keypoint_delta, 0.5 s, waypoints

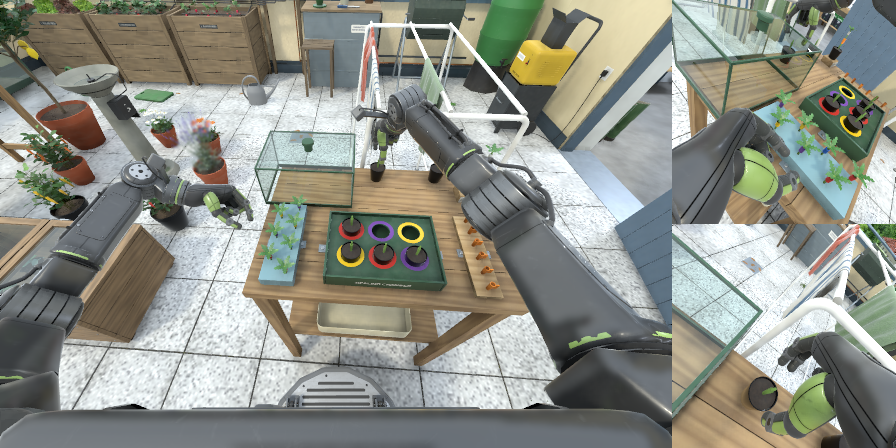R 135 447 628, 0 100 -1, -2 1 100, 60, tips 15 9 124, 24 84 125, 6 84 125, -10 40 66, -21 39 60. L -226 461 374, 65 53 -54, -57 -14 -81, 10, tips 15 -29 124, 16 -64 125, 6 -43 75, -10 -40 66, -21 -39 60. Base. Head 0 52. Camera 549, 0 79 62, 100 0 0

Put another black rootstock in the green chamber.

R500518500501501498500499507t500498500i500502500m500502500r500500500l500500500 L500500500503501504498500497t500499500i500500500m500500500r499500501l500500500 B500500500 E500500
